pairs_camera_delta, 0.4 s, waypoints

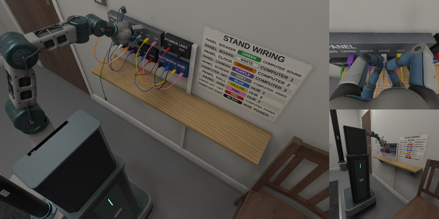R -142 -359 1087, 50 -11 86, 31 95 -6, 10, tips 0 -14 158, 21 0 125, 0 15 160, -15 0 160. Base. Camera 1693, 0 -61 -80

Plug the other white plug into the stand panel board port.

position x=+0 y=+0 z=-1 rotation rx=+0.8 ry=+0.4 rz=-0.4 grip=-10 thumb thumb_x=+0 thumb_y=+0 thumb_z=-1 index index_x=+0 index_y=+0 index_z=+0 middle middle_x=+0 middle_y=-8 middle_z=-3 ring ring_x=+8 ring_y=+0 ring_z=-3 | base forward=+0 left=+0 turn_left=+0.0
